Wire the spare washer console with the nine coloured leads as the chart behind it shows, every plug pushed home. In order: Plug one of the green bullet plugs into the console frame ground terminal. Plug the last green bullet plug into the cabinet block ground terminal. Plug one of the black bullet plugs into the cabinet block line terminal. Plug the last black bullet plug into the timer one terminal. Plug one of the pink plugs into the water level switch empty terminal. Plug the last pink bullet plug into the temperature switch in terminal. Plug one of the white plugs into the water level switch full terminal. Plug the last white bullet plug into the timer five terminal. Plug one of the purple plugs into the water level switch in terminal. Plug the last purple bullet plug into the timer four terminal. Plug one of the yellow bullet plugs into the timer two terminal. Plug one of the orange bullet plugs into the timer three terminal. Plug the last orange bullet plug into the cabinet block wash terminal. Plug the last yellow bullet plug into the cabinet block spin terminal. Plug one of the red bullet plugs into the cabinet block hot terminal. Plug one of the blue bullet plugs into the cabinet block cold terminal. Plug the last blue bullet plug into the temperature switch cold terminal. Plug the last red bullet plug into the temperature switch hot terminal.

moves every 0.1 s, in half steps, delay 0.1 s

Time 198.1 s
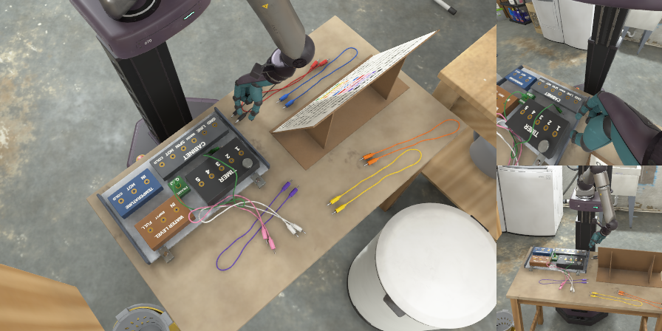C567 R485748395483583447428526564012t514528624i517565626m507543574r490540566l478539559e483620406

R495400497499548484500
R487406494500548486500
R474414489502548487500
R461424482504548488500
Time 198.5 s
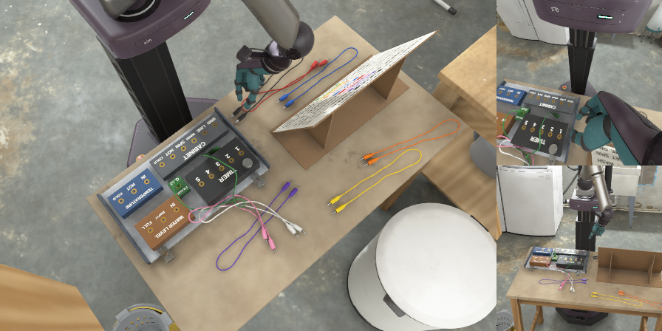C567 R484731395477585452451532581011t515528624i515565625m507543574r490540566l478539559e470606406

R447438475504548488500
R436454472505548486500
R427470468505548486500
R424482466508546486500
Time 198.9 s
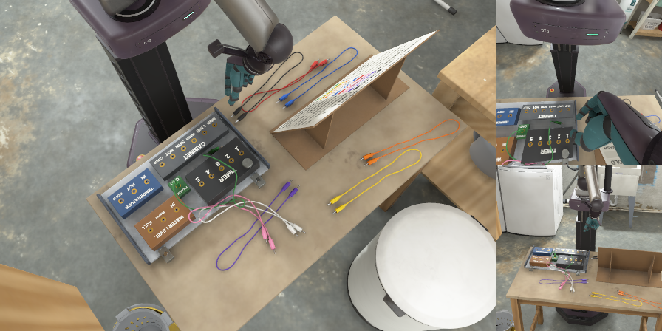C567 R475721391471588462478533592011t515529624i515565625m507543574r490540566l478539559e455597406

R422492464508546486500
R422498464509546484500
R422502464509546484500
R426508462508546481500
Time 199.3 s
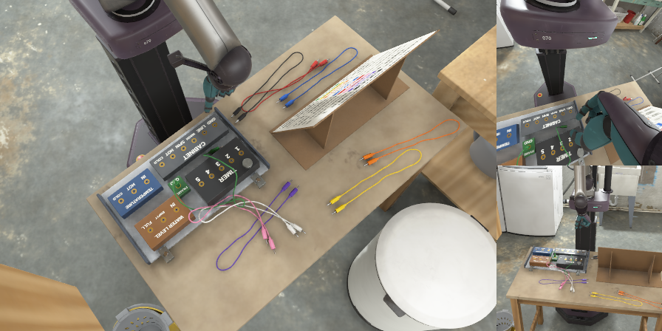C567 R463720385470592474507529595011t515529624i515565625m507543574r490540566l478539559e443593404

R438520459509544480500
R460536459509544480500
R493552465508544479500
R519564474509542477500e484544430
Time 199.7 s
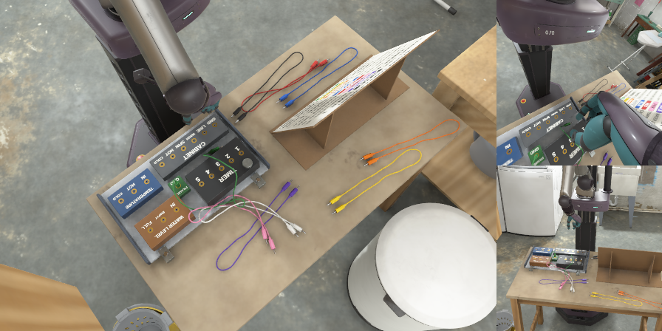C567 R454724379476596487534521592011t515528624i515565625m507543574r490540566l478539559e434594398

R529574484507542476500
R527586490507542473500
R516596494505540472500
R510600497505536472500
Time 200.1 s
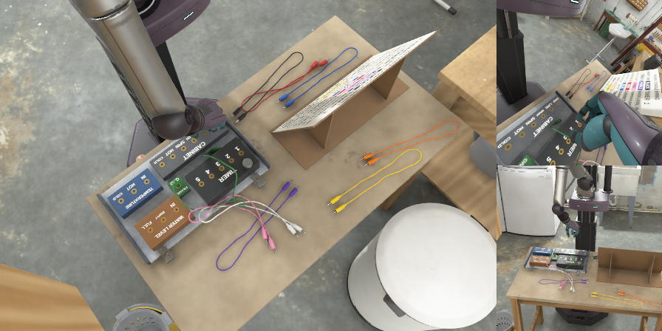C567 R459737376487599496558511581011t515528624i515565625m507543574r490540566l478539559e431603385

R503598500505530476500
R500590500503520482500
R499574502
R499552502
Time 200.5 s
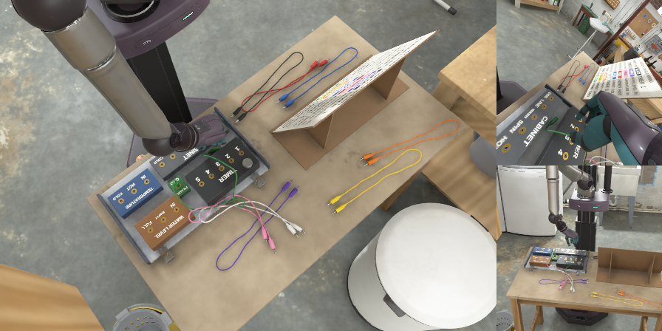C567 R460754376499600500571500570011t515528624i515565625m507543574r490540566l478539559e421617371

R500528503
R500512503
hold
hold
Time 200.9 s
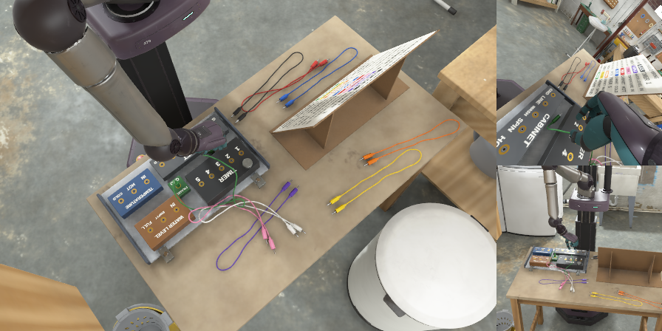C567 R460759376500600500571500570011t515528624i515565625m507543574r490540566l478539559e419624367

hold
hold
hold
R500498503
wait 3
R488518506500498500500e503514492
R479536509500496500500
R475554511500492500500
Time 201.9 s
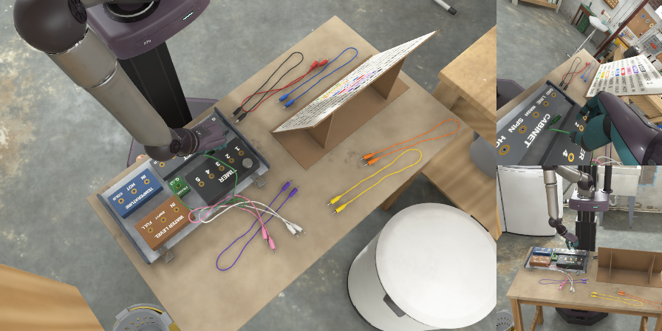C567 R459760377500600500571500570011t515528624i515565625m507543574r490540566l478539559e419624367

R477560508499492502500
R485560507
R492552504e482552477
R498542503
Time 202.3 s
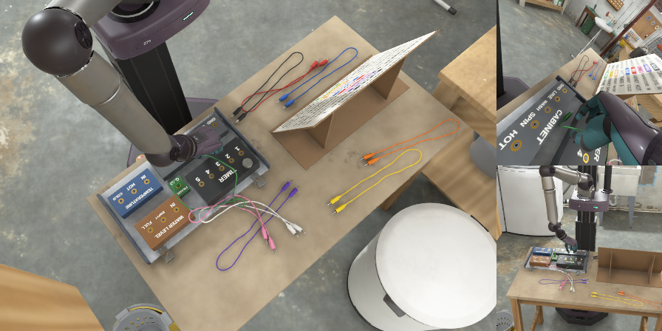C567 R456770378500600500568500573011t515528624i515565625m507543574r490540566l478539559e418633362

R499534502
R499524502
R499518502
hold
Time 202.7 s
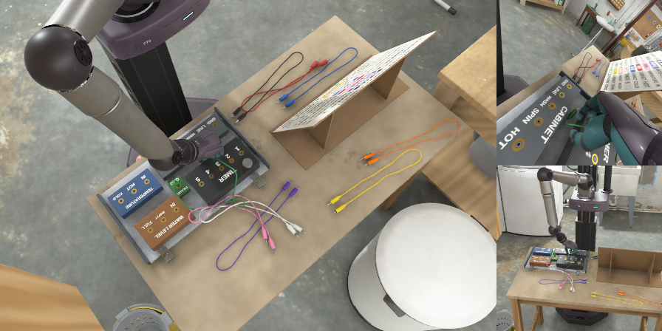C567 R456776378500600500568501573011t515529624i515565625m507543574r490540566l478539559e416640360

hold
hold
Rt500504500i500495500
hold
Rt500504500i501495500
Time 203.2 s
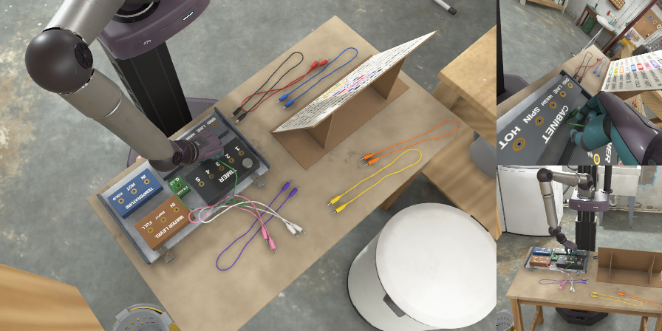C567 R456777378500600500568501573009t515529624i515564625m507543574r490540566l478539559e416641359

Rt500504500i501495500
Ri501495500
Rt500503500i500495500
Rt500504500i500495500
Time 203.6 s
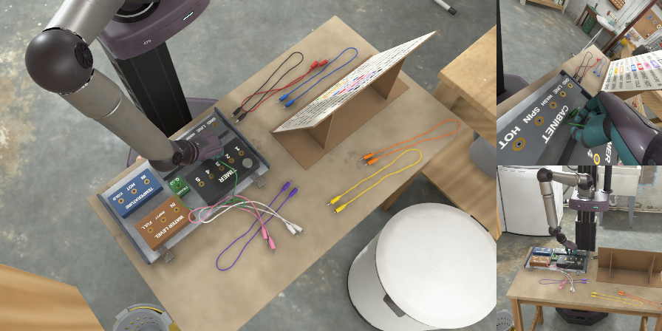C567 R456777378500600500568501573001t515534624i516557626m507543574r490540566l478539559e416641359

Ri501495500
Rt500504500i501495499
Rt500504500i501494498
Rt500505500
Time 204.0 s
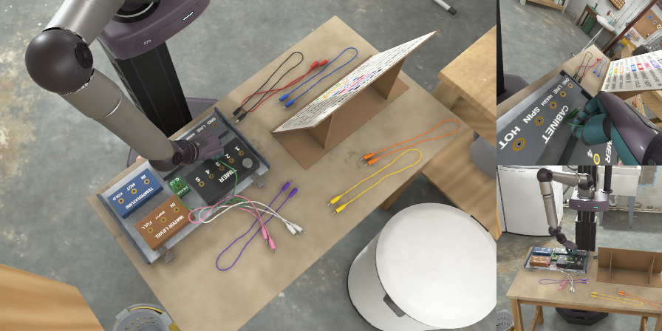C567 R456777378500600500568501573000t515537625i517552626m507543574r490540566l478539559e416641359

Rt500506500
Rt500507500
Rt500505499i500499499
Rt500508497i501492498m500500499r500500499l501500499
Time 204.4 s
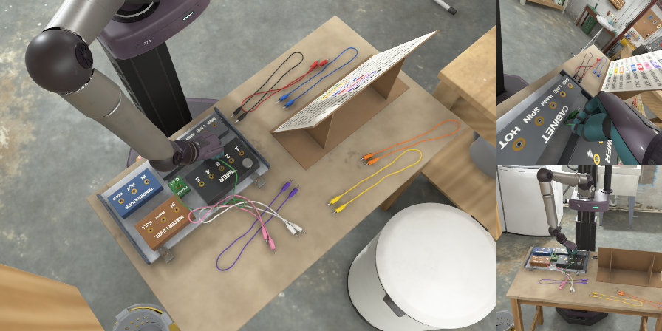C567 R456777378500600500568501573000t515540626i516553626m507543574r490540566l478539559e416641359

Rt501513495i502485495m500500497r500500497l501500497
Rt501516493i503482493
Rm500500497r500500497
Rt501520494i503485494m500500497r500500497l500500498
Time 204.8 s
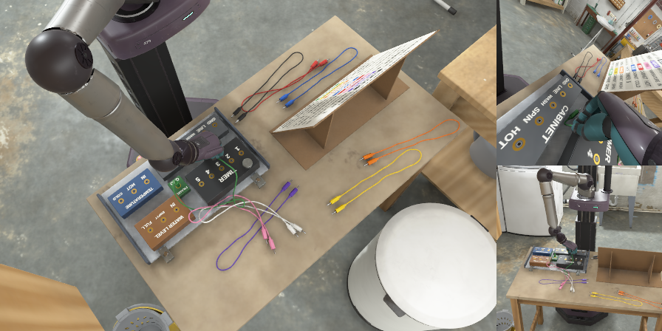C567 R456777378500600500568501573000t515540625i517550625m507544572r490540563l479539557e416641359

Rm500500497l500500498
Rm500500497r500500497l500501498
Ri503483493m500500497r500500497l501501498
Rt501520493i503482492m500500497l500501498
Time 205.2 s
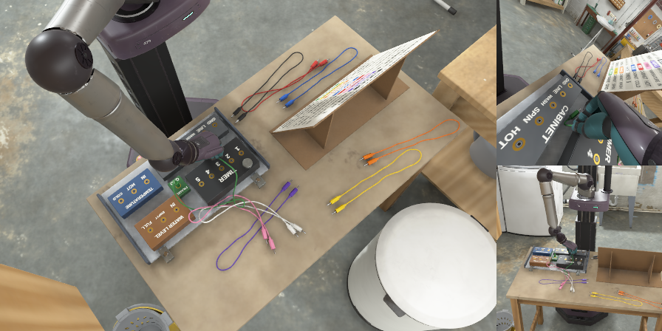C567 R456777378500600500568501573000t515542626i517551625m507544568r490540560l479540555e416641359

Rt501520493m500500497r500501498l500501498
Rt501520493m500500497l500500498
Rm500501498r499501498l500501498
Rr499501499
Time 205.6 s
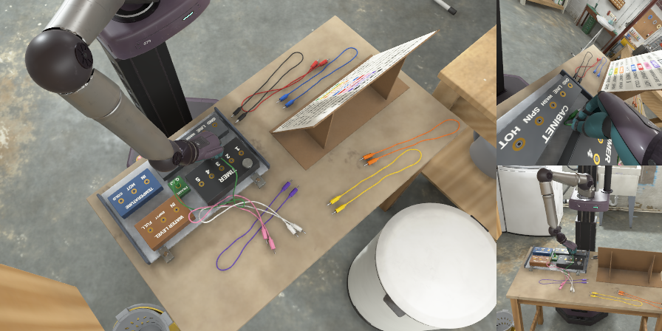C567 R456777378500600500568501573000t516543626i519553626m507544564r491541558l479541552e416641359

Rm500501499
Rr500502499
hold
R499496502
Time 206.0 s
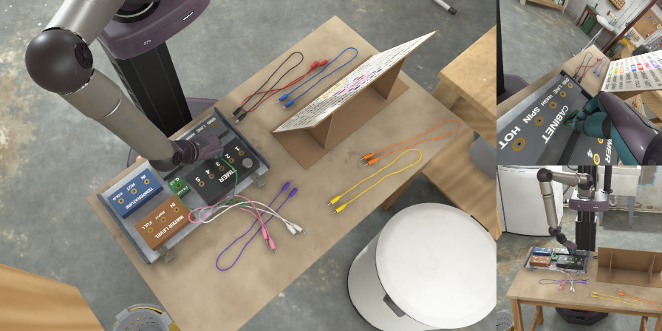C567 R456777378500600500568501573000t517543626i519553626m507545563r490542556l478542551e416641359

R499492502
R500484503
R500478503
R500470503
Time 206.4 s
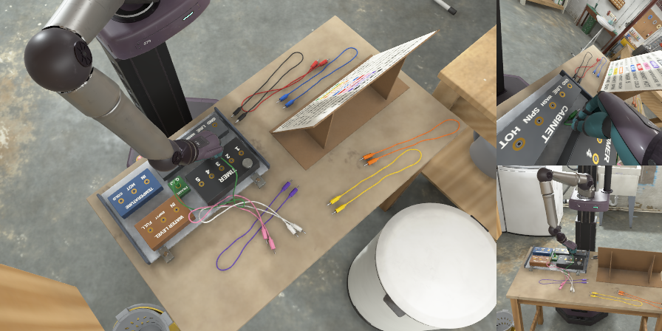C567 R456776378500600499568501573000t517543626i519553626m507545563r490543556l478542551e416640360

R499464502
R500460500
R500458500
R499460502
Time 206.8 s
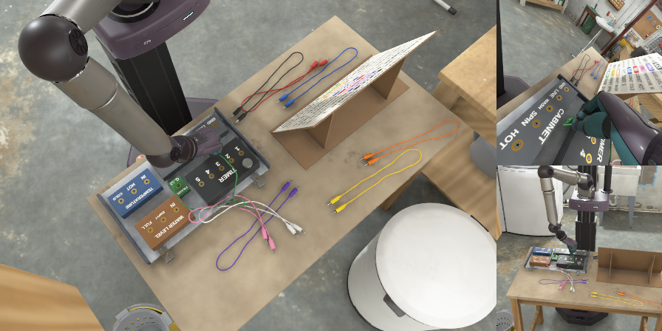C567 R456770378500600499568501573000t517543626i519553626m507545563r490543556l478542551e416634362

R499462502
R499470502
hold
hold
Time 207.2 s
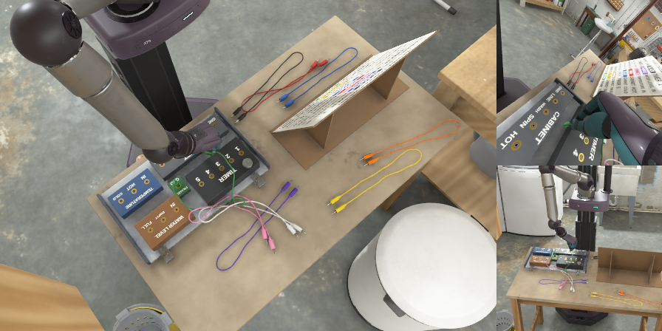C567 R456764378500600499568501573000t517543626i519553626m507545563r490543556l478542551e415629364

hold
R499498502
hold
hold
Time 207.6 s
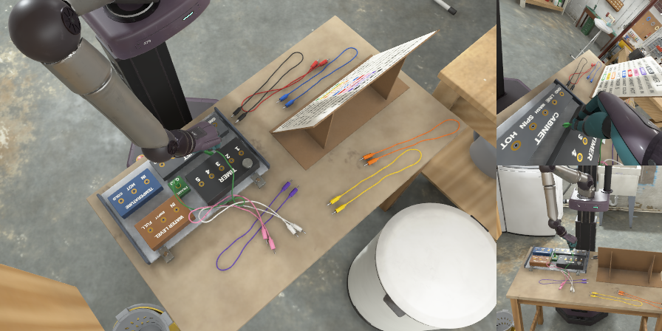C567 R456763378500600499568501573000t517543626i519553626m507545563r490543556l478542551e415628365

R499490502
R500480503
R509464501
R520454497
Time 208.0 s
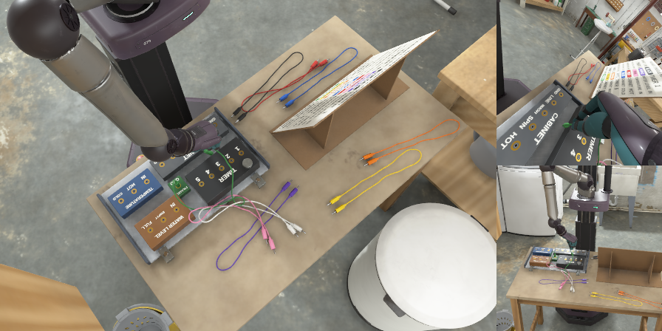C567 R456761378500600500568501573000t517543626i519553626m507545563r490543556l478542551e415627365

R533456492e528466520
R542466486e535478513
R542480486e534490507
R535488488
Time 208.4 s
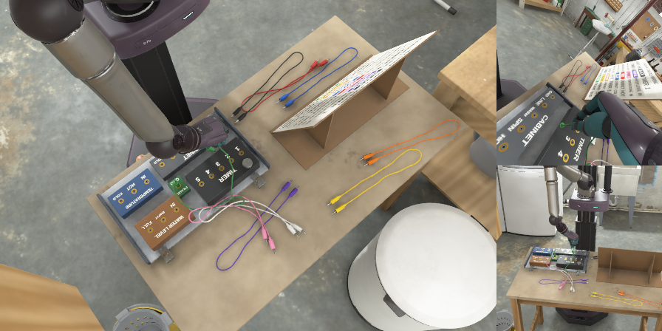C567 R462755376499600499568501573000t517543626i519553626m507545563r490543556l478542551e419621369

R522494493
hold
hold
hold
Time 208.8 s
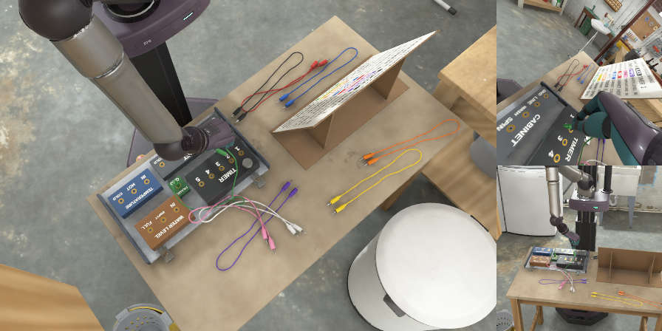C567 R465754374499600500568501573000t517543626i519553626m507545563r490543556l478542551e422620369

hold
hold
hold
R494508501
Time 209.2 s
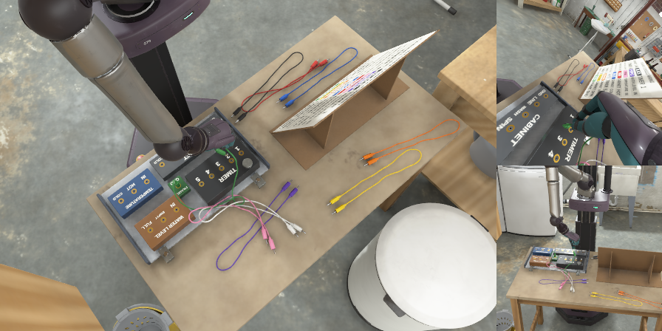C567 R465754374500600500568501573000t517543626i519553626m507545563r490543556l478542551e422620369

R491518499
R489526492
R490530486
R493530483
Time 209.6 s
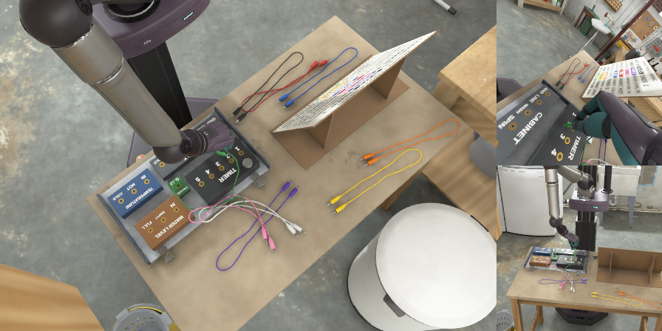C567 R464757374500600500568501573000t517543626i519553626m507545563r490543556l478542551e422623368

R495530479
R497530476
R500530476
R503530475
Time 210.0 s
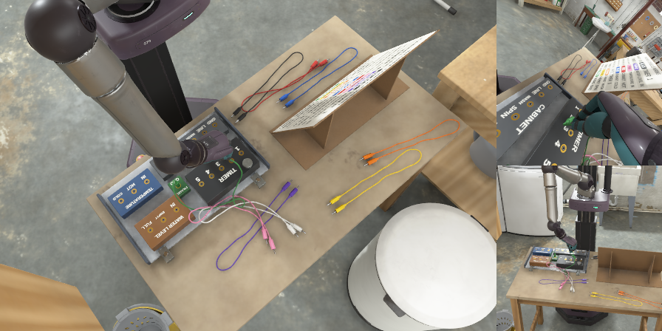C567 R464762370500600500568501573000t517543626i519553626m507545563r490543556l478542551e421628365

R505528476
R506528477
R508528479
R508526481
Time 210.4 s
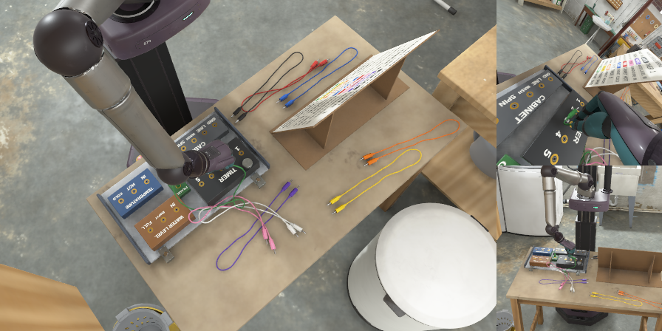C567 R465767365500600500568501573000t517543626i519553626m507545563r490543556l478542551e422633362

R507522483
R505514489
R502508494500500500500
hold
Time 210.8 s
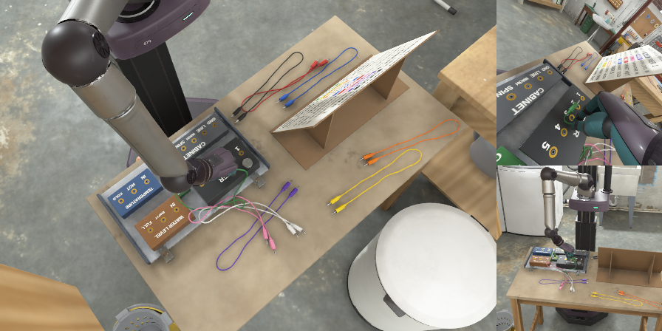C567 R466771363500600500568501573000t517543626i519553626m507545563r490543556l478542551e424637360

R499500502
hold
hold
hold
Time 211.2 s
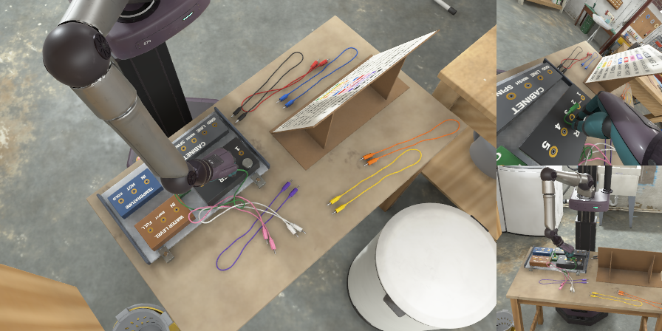C567 R466771362499600500568500573000t517543626i519553626m507545563r490543556l478542551e424638360

hold
hold
hold
hold
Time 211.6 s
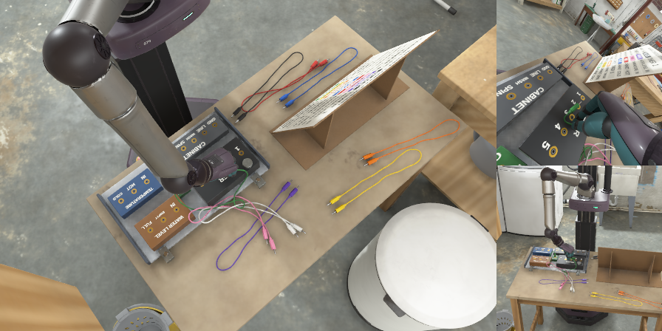C567 R466771362499600500568500573000t517543626i519553626m507545563r490543556l478542551e424638360

hold
R502500504
R504500505t500513496i501484494m500500502r500499501l500499501
Rt499498499i499498498m500499506r500498504l501499504
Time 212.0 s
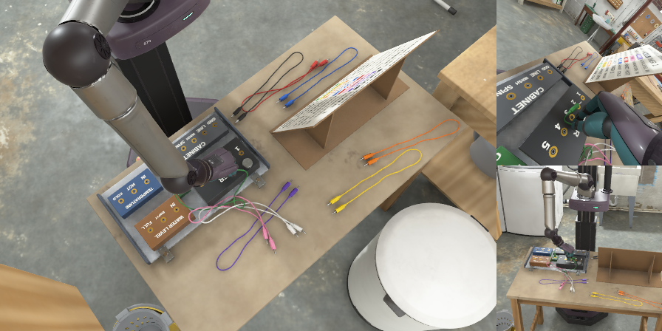C567 R466771363499600500568500573000t517543626i519553626m507545563r490543556l478542551e424638360

Rt498486499i496512499m500497508r500498508l501498507
Ri494517499m500499508r500499505l500499504
Rt499484498i495519498m499500506
R499498502t500492499i498509499m500500502r500500502l500500502
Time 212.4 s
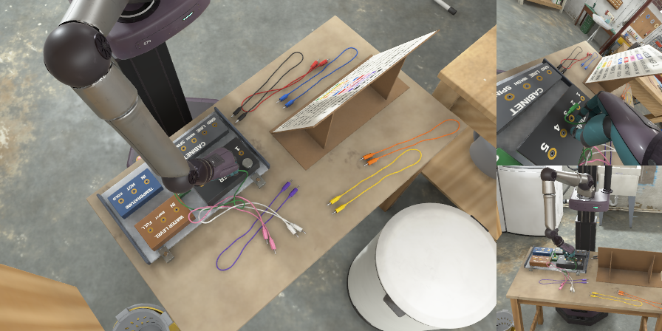C567 R466771363499600500568500573007t515532625i516564625m507543572r490541562l478540557e424638360

R499496502i500501501m500500502
R499490502t500500501r500500502
R499482502i500498500r500500502l500500501
R499470502t500501500
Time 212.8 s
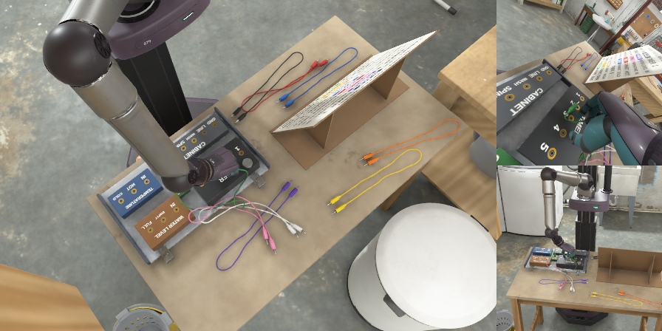C567 R466770363499600500568500573015t515525624i515568626m507543574r490541565l478540558e424638360

R498460503t500502500i500498500r500499501l501499501e504466515
R499452502t501506499i501494499m500501499l501499500e504458518
R500450503t500502500i500497500m500501500l501500500
R500454503t500505499i500495499m500500499
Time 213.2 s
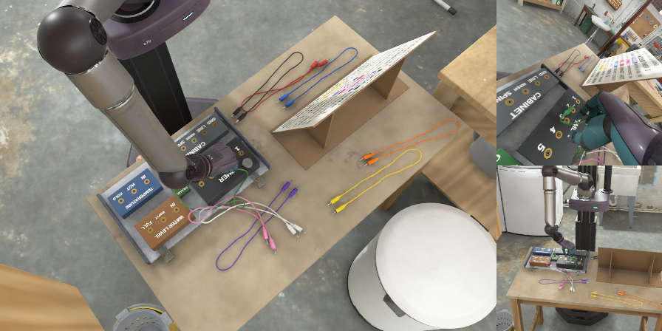C567 R466764363500600500568500573010t515529624i516564625m507543574r490540566l479539559e424632363

R499464502t499500500i500501500m499500500
R499476502t500499500i500501500
Rm500500501
hold
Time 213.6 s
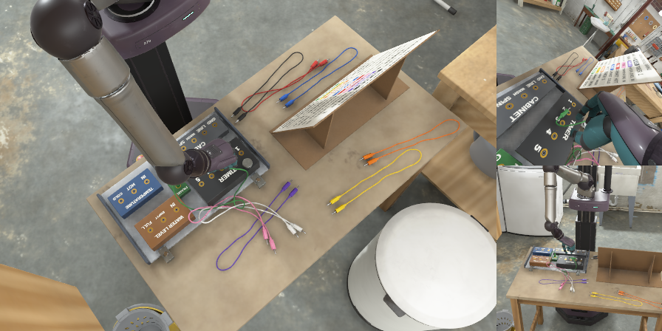C567 R466758363500600500568500573009t515530624i516564625m506544574r490540566l479539559e424627365

hold
hold
R499484502
R499470502499500502500
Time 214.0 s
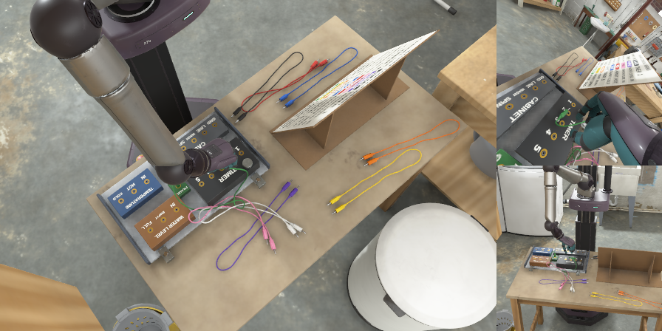C567 R466758363499600500568500573010t515529624i516564625m506543575r490540566l479539559e424626365

R501462506490498507500
R503464507481494516500
R505468511473492525500
R505472511468490528500
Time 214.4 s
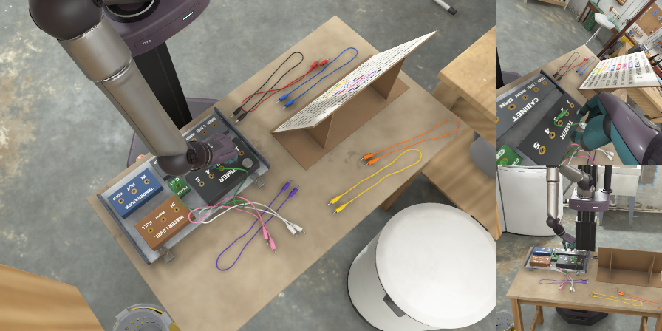C567 R466752363494600493567509574010t515529624i516564625m506543575r490540566l479539559e426620369

R505474513462490529500
R504476512460488525500
R502476514458486522500
R502478514457486519500
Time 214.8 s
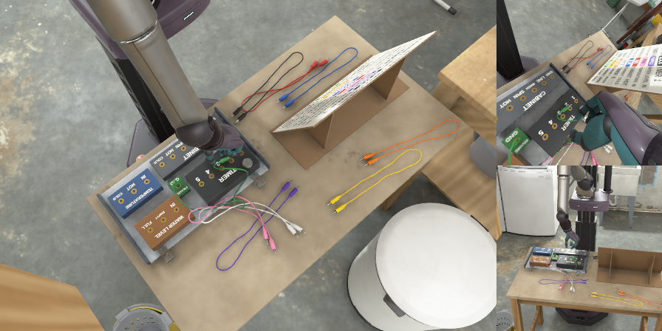C567 R467748364479594472558535573010t515529624i516564625m506543575r490540566l479539559e439610380

R502480514457484516500
R501482513455482512500
R500484514455480508500
R498486513456478503500
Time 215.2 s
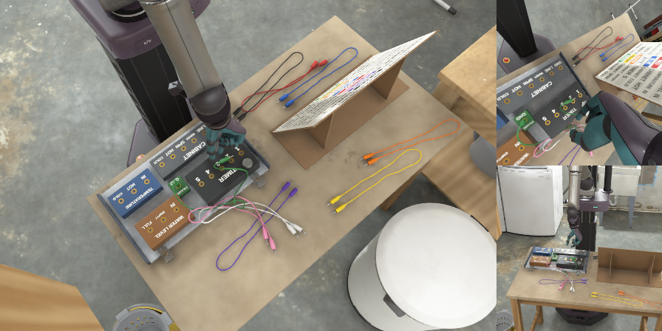C567 R467745365476581447548558566010t515529624i516564625m506543575r490540566l479539559e451603392

R496488512457476499500
R495490514459474496500
R494492513461470492500
R492494511465468490500e518508506
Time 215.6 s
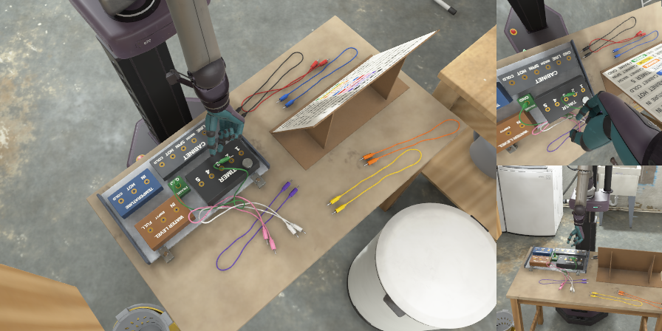C567 R467742367485566426539573556010t515529624i516564625m506543575r490540566l479539559e460601403

R491498509469464485500e501514478
R491498509473462483500e488520457
R491500509479460481500e476524441
R491502509485458480500
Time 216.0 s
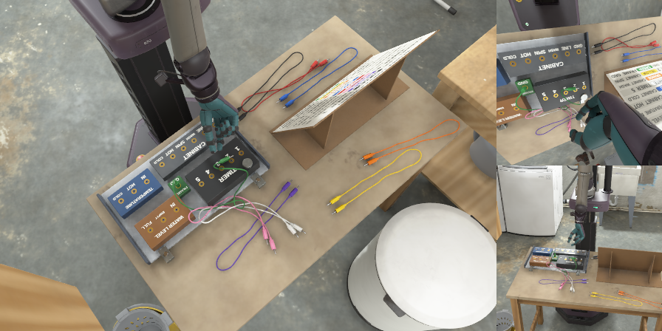C567 R467741367506552415534579550010t515529624i516564625m506543575r490540566l479539559e461603401

R493504507492458477500
R491506506496456478500
R491506506503456478500
R492508504507454480500
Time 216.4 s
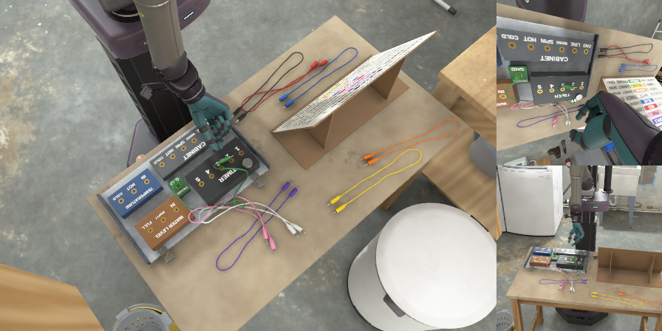C567 R467742368533545417531578555010t515529624i516564625m506543575r490540566l479539559e454608390

R493510503513456482500
R493512503518456486500
R494514501521456488500
R493514500523456492500
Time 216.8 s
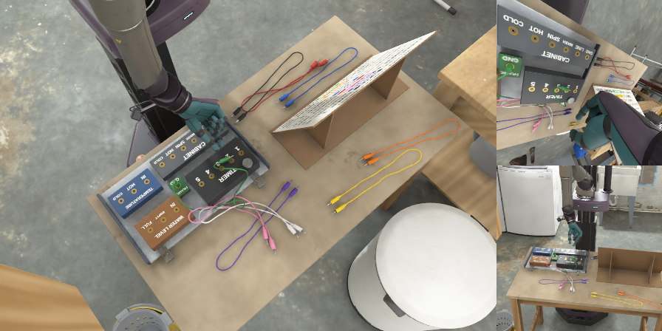C567 R468744370557546432523570567010t515529624i516564625m506543575r490540566l479539559e441611380

R494516498525458496500
R494516498529460501500
R496518499532460503500
R496518499533462506500
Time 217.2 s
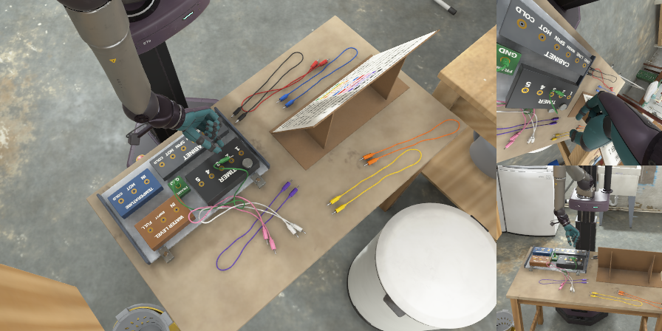C567 R468747370572553455508558581010t515529624i516564625m506543575r490540566l479539559e433613376

R497520500533464509500
R497520500534466511500
R497520500534466517500
R500520500533468519500
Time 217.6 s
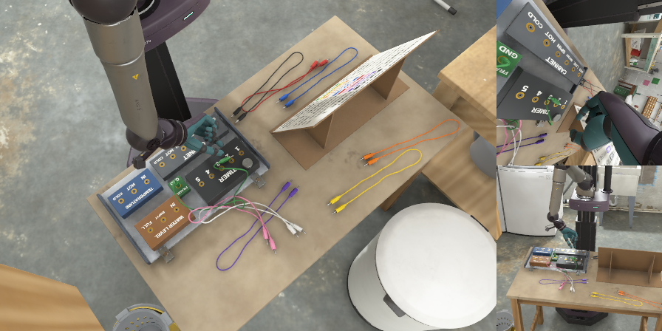C567 R467750371576563482487541590010t515529624i516564625m506543575r490540566l479539559e440617374

R501522498534470521500
R503522500533472523500
R503520500531472525500
R503518500530474526500
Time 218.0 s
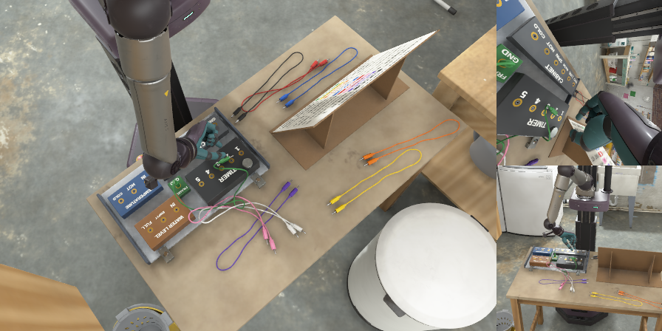C567 R468754371568573508467520592010t515529624i516564625m506543575r490540566l479539559e451625372

R503518500525478523500
R503520500521482519500
hold
hold
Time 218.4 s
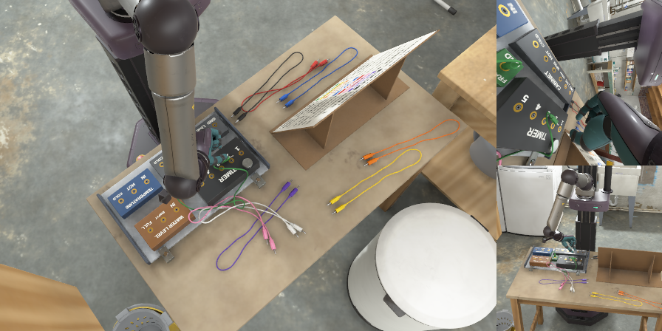C567 R468758372556578527454502589010t515529624i516564625m506543575r490540566l479539559e459635372

hold
hold
R499512502507500493500
R499526502513502485500
R497534500519502477500
